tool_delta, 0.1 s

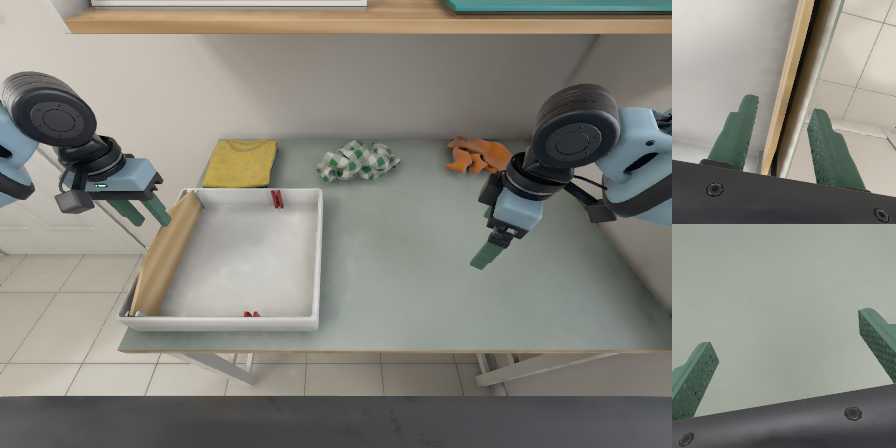R 264 365 258, 0 100 -1, -50 -1 -87, 110. L -344 367 298, 1 100 0, -100 1 1, 40. Base. Head 0 52. Camera 1278, 0 79 61, 100 0 0

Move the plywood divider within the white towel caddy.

R500500500 L500500500500499500500 B500500500
